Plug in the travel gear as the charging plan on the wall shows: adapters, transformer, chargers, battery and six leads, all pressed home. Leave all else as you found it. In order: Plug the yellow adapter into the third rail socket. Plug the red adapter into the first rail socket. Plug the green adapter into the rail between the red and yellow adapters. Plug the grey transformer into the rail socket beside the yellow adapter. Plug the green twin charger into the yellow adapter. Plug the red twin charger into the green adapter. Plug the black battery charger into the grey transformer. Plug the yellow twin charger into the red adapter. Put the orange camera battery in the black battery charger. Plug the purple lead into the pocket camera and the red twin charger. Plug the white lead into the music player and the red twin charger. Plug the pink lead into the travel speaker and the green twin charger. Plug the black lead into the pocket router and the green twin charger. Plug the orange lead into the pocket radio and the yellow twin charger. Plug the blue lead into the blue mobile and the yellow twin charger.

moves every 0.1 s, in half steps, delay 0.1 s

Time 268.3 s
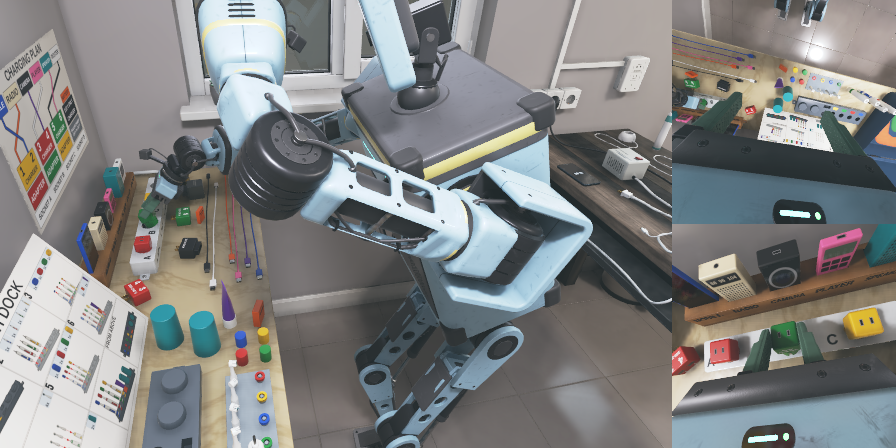C535 R370673505433573484477501597036e476639549 L465580430500600501522501403110e483561364

R496504503501500498500 L494502504
hold
L496498503
hold
R502502501500500500500
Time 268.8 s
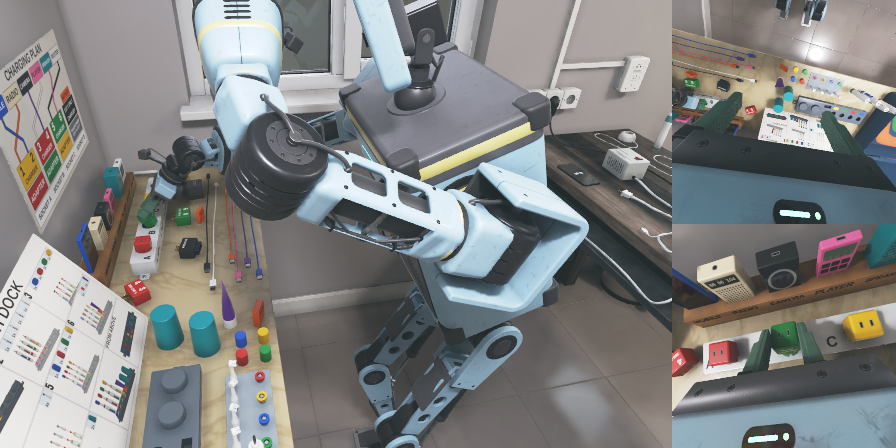C535 R370673506434573484477501597036e476639549 L464580430500600500523500403110e483561364

hold
R500504500
R500506500
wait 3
R500510500
R500516500
R499518502497500496500
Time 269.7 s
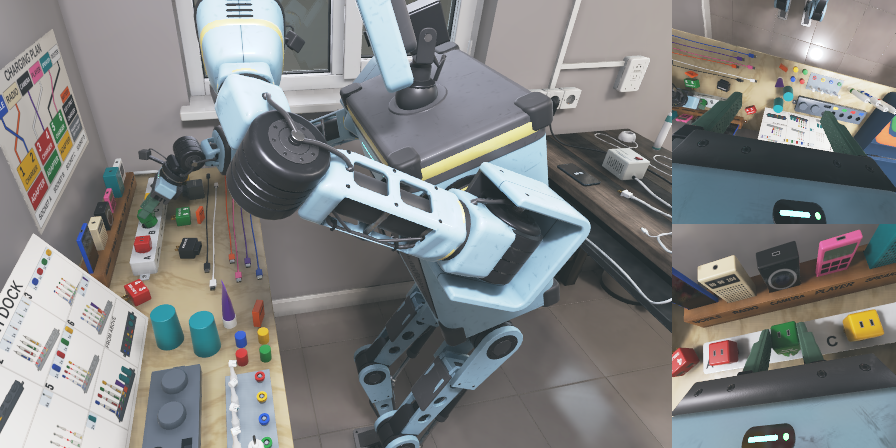C535 R370673506433573484477501597036e476639549 L465580430500600500522500403110e483561364

R496520503495500493500
R495522502496500489500
R496524500501500489500
R496524498504500491500
R497526496509500495500
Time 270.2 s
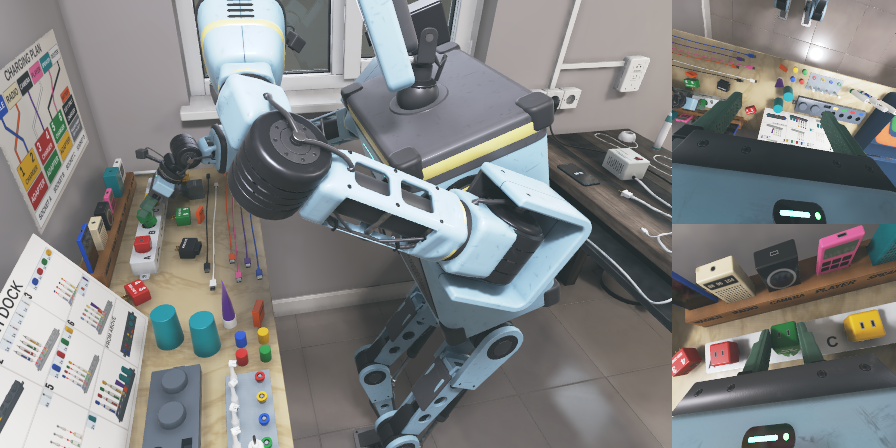C535 R369674506437576483477503597036e473638547 L465580430500600500522500403110e483561364

R500526496508500502500
R504528497504500506500
R506528501499500506500
R505530503496500503500
R503532504496500498500
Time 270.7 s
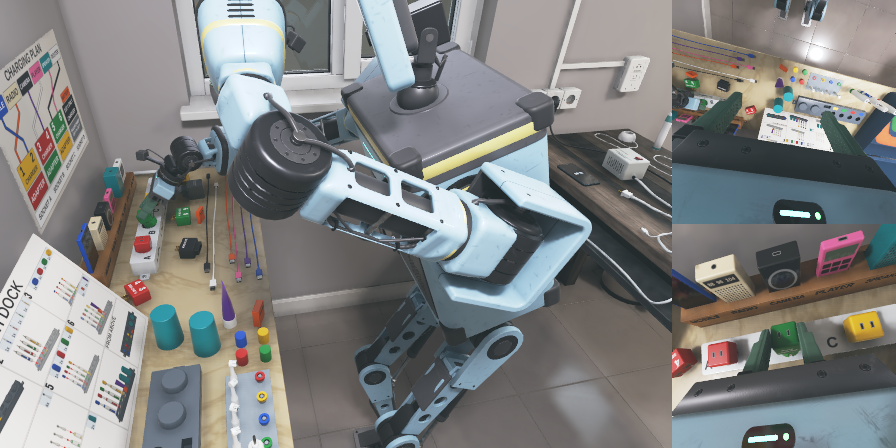C535 R369673506434573485477500597036e475639548 L465580430500600500522500403110e483561364

R500534500499500493500
R498538499501500489500
R500542500
R502546501
R504550502
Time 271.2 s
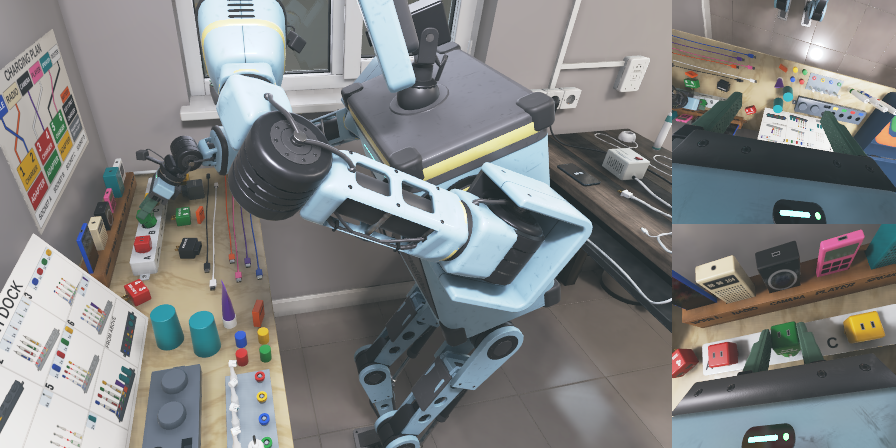C535 R369674505434574484477501597036e474639548 L465580430500600500522501403110e483561364

R504554502
R505558503
R508562502
R510566503
R512568503
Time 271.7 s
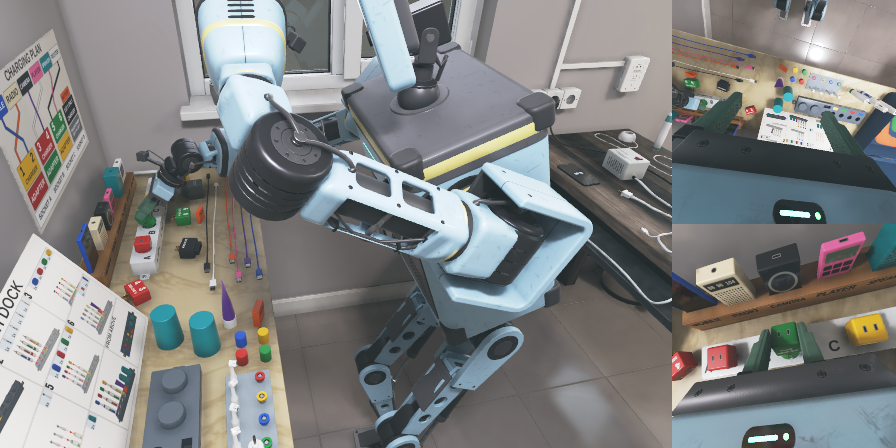C535 R368675505433572484477501597036e475640547 L465580430500600501522501403110e483561364

R512566503
R496504503500500500500 L494502504
hold
hold
hold
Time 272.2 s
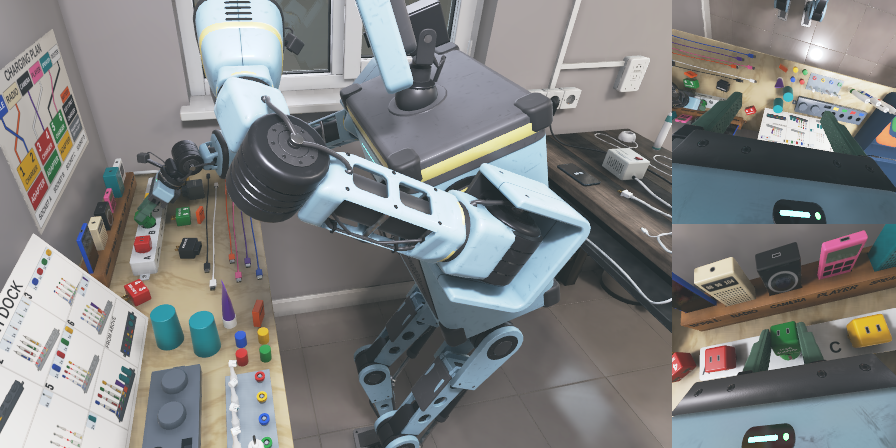C535 R367675505432572483477502597036e475640547 L464580430500600500522500403110e483561364

hold
hold
R498500504
R499494502
R499484502500500504500
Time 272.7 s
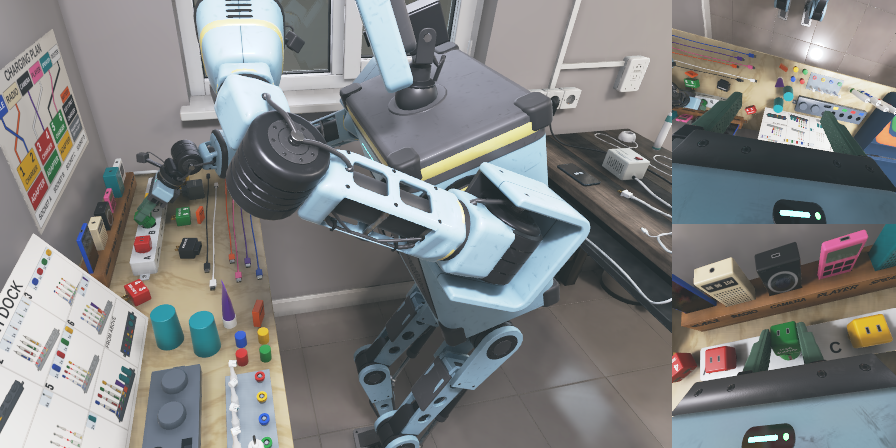C535 R367674505432571483477501597036e475640547 L464580430500600500522500403110e483561364

R501478503499500511500
R505482503495500524500
R508482502491500538500
R513488502490502548500
R513490500489502550500
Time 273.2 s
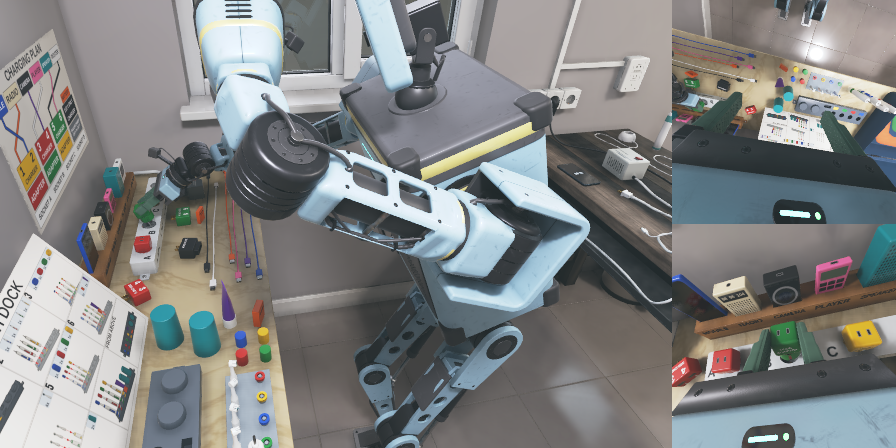C535 R369669506414546480478501597036e484644552 L464580430500600500522500403110e483561364

R512496499492500540500e557560483
R509496500493498528500e547564463
R504500502498500514500e529546467
hold
hold
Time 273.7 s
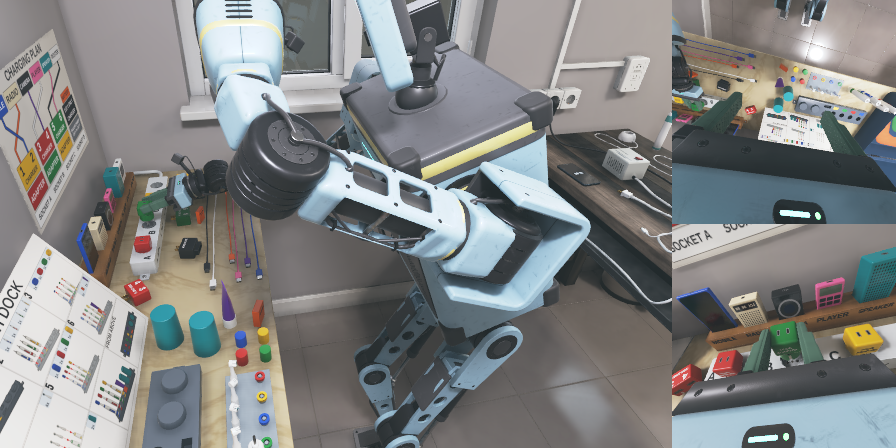C535 R371669506407530478477501597036e494656547 L464580430500600500522500403110e483561364

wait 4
R501502498
hold
R500502500
hold
hold
R500504500
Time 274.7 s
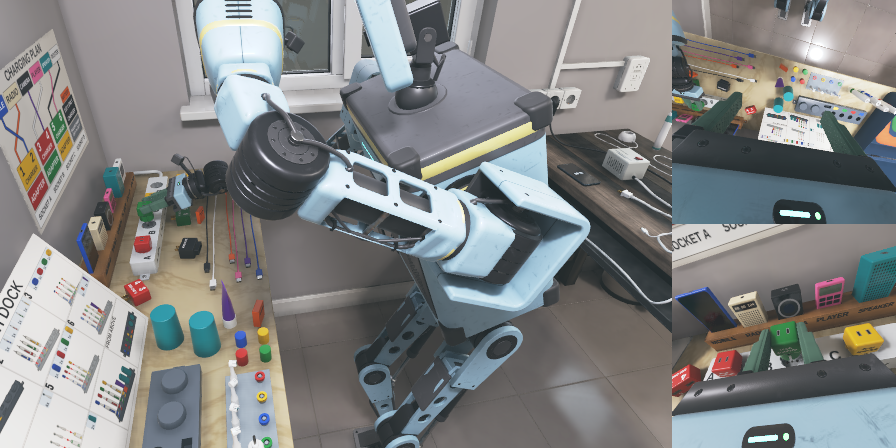C535 R371669506407530478477501597036e494657547 L464580430500600500522500403110e483561364

R503508499
R504512497501498498500
R501512498502498496500
R500512500e500504496
R501514498501500498500e503508490
